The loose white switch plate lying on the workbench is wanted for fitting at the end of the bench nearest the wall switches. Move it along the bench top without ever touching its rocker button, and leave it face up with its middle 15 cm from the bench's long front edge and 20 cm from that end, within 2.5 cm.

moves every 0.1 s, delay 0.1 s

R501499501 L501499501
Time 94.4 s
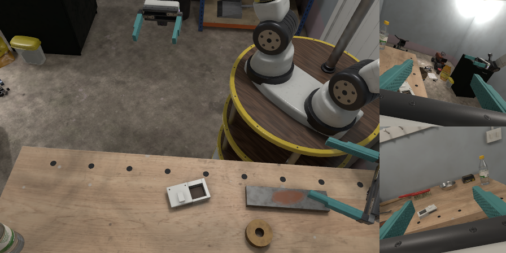C556 R477648428488507401401504512110e533571481 L569633318411507546543478587110e651571350

L494502504499499499500
L483507508498496496500
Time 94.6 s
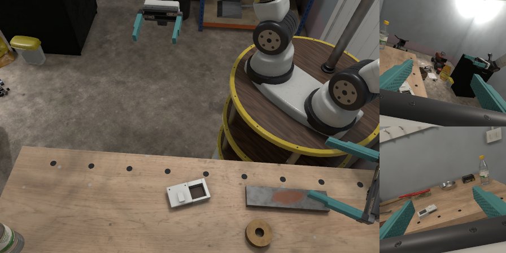C556 R477647428488507401401505512110e533571481 L568634318411508545543478588110e650571351

L472515513497493493500
L463523517496490490500
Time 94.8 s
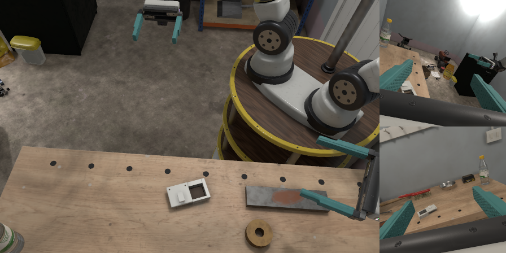C556 R477647428488507401401505512110e533571481 L562637321410513541537478590110e647568354

L461528517495488487500
L464530515494488486500
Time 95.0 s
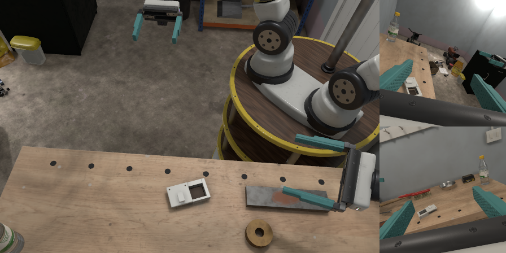C556 R477647428488507401401505512110e533571481 L553643325408523532527478594110e642565359

L468532513494488487500
L470534511495487487500
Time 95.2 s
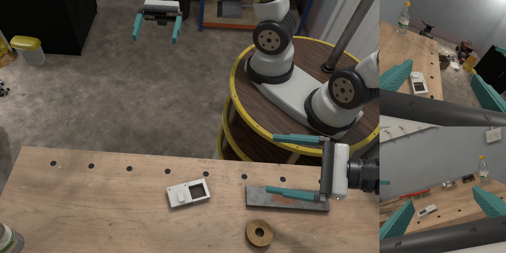C556 R476648428488507401401505512110e533571481 L545650327408533523517480597110e639563363

L472535510495487486500
L474535508494487486500
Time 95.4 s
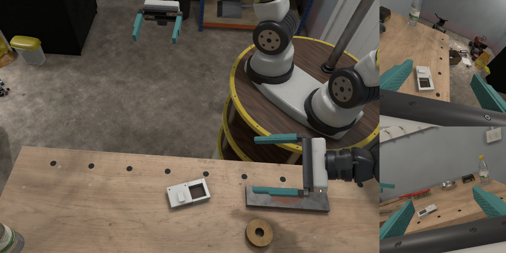C556 R476648428488507401401505512110e533571481 L539658330411543513505482598110e636562366

L476534507494488487500
L479532506495489489500
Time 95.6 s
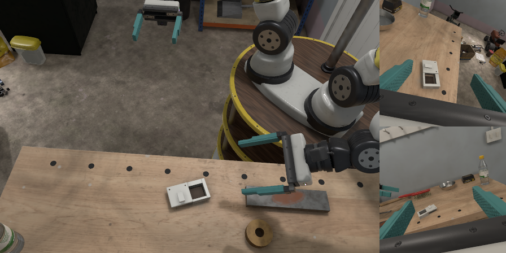C556 R476648428488507401401505512110e533571481 L533666331415552503495486599110e634562365

L481530505496490490500
L484529504496491491500
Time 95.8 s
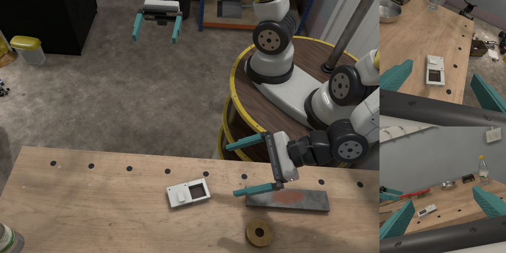C556 R476648428488507401401505512110e533571481 L529672332419558495487490599110e632564361

L487527503497493492500
L488526503497493492500
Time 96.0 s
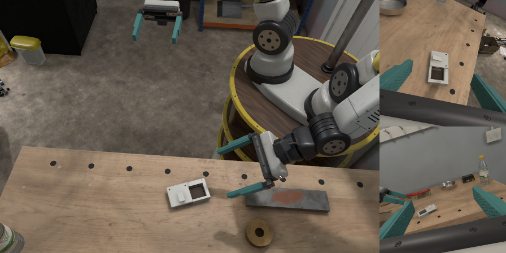C556 R476648428488507401401505512110e533571481 L525679333423563489481493598110e628565356

L489524502497494493500
L491520501498496495500
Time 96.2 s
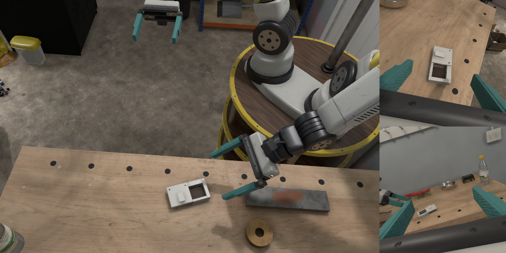C556 R476648428488507401401505512110e534571481 L522684333427567485476497597110e620566355

L494517499499496497500e469503502
L495516499499496497500e464501511
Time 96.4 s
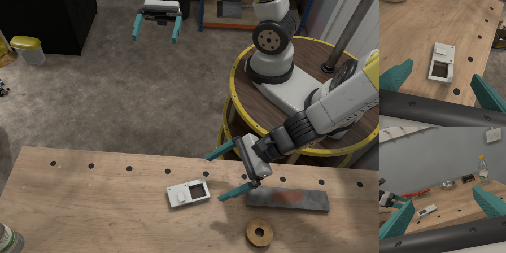C556 R476648428488507401401505512110e534571481 L521688333429568483474498597110e618567354

L493514500498497497500e463501514
L493515499e468505507
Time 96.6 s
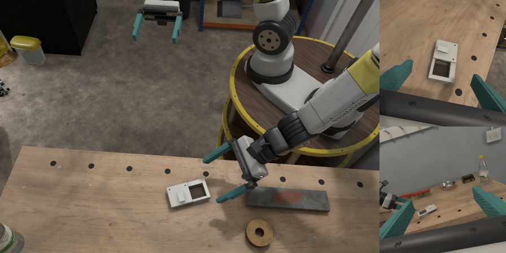C556 R476648428488507401401505512110e534571481 L519692333431570480472500596110e606567358

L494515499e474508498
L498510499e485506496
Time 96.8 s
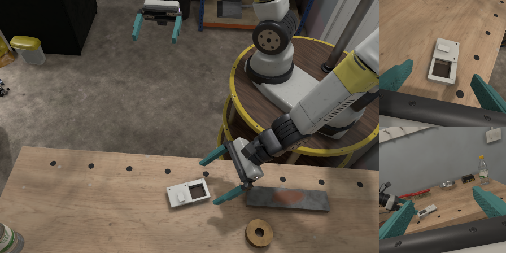C556 R476648428488507401401505512110e534571481 L517696333432570479471500596110e601568357

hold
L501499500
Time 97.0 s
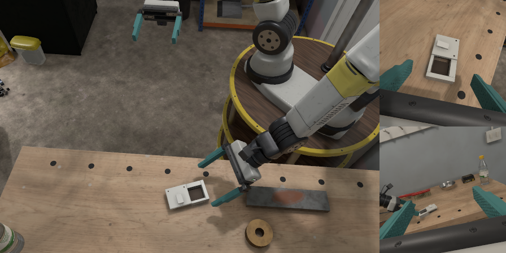C556 R476648428488507401401505512110e534571481 L517696333432570479471500596110e600569357

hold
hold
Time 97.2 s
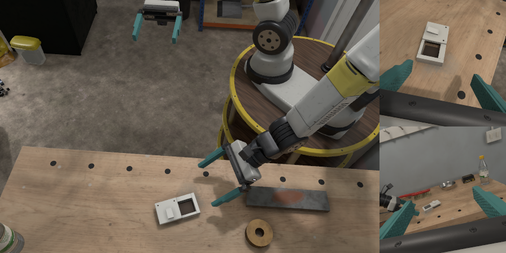C556 R476648428488507401401505512110e534571481 L517696333432570479471500596110e600569357

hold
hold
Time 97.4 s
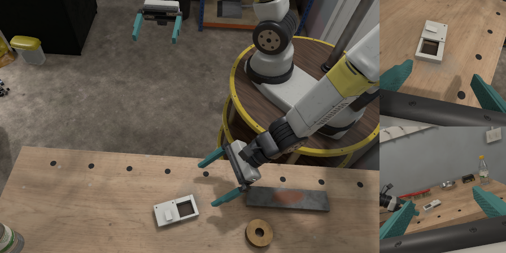C556 R476648428488507401401505512110e533571481 L517696333432570479471500596110e600569357

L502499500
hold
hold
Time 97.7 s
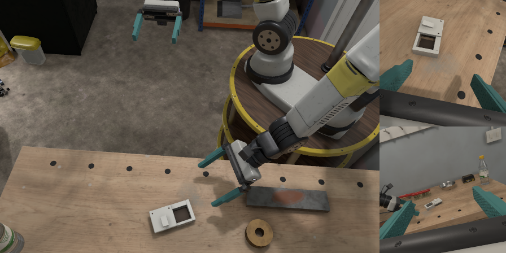C556 R476648428488507401401505512110e533571481 L517696333432570479471500596110e600569357

hold
L495499493
L488500483500499500500e488504499
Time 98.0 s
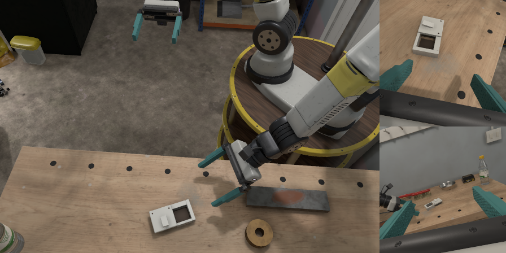C556 R476648428488507401401505512110e533571481 L517696332432570479471500596110e599569357

L484502474500498500500e482507498
L483504469500497500500e479510495
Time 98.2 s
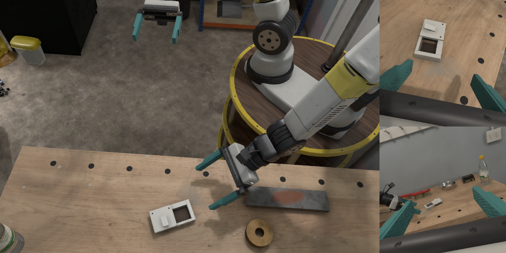C556 R476648428488507401401505512110e533571481 L514697328432570479470500595110e596571356

L479510472e471514495
L475516480500498500500e464518497
